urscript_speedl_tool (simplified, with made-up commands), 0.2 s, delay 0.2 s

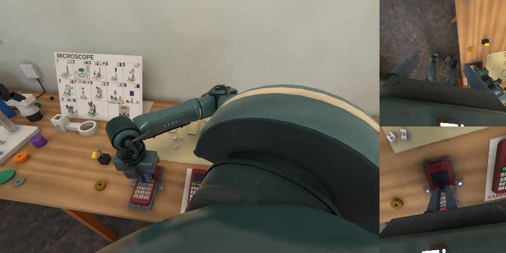R -142 461 254, 4 100 2, 99 -4 -13, 13. L -423 166 78, 0 100 0, 55 0 84, 110. Base. Head -57 43. Camera 1286, 0 68 73, 100 0 0

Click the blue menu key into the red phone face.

right: speedl(in_tool([-0.001, 0.002, 0.002, 0.01, -0.06, 0.01]), a=5)
right: rq_move(234)
left: speedl(in_tool([0.000, 0.000, 0.000, 0.00, 0.00, 0.00]), a=5)
left: rq_move(0)
set_base([0.000, 0.000, 0.00])
set_head([0.00, 0.00])
